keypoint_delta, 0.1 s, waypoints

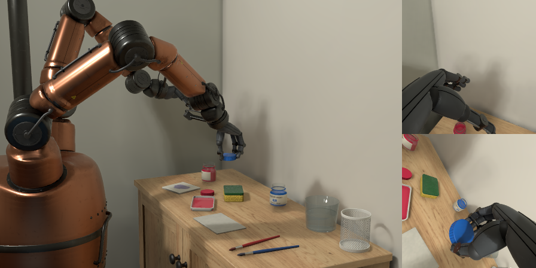R 81 413 1710, 1 100 0, 75 -1 66, 39, tips 13 13 105, 18 66 105, 3 64 106, -10 58 102. L -22 306 2034, 79 58 -19, -34 16 -93, 81, tips 13 8 104, 18 -87 105, 3 -88 105, -11 -88 102. Camera 618, 0 20 98, 100 0 0

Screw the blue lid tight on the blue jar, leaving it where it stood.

R471490470509500509487500491t502523495i499485497m500491498r500500500 L540531480501498500499498500t500500501i500499500m500501500r500499500
